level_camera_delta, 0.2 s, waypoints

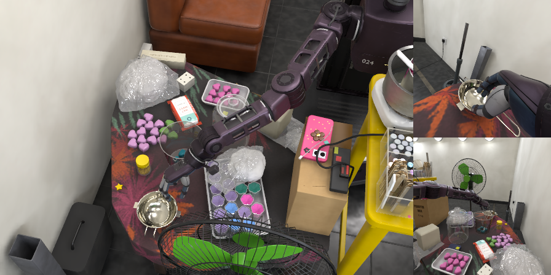R -88 1237 651, -7 91 -40, -97 -15 -18, 25, tips 12 20 105, 20 58 105, 5 58 105, -9 34 56, -18 33 50. Camera 1719, 0 82 57, 100 0 0

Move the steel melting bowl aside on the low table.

R500517500500500500501t500500500i500500500m500500500l501500499
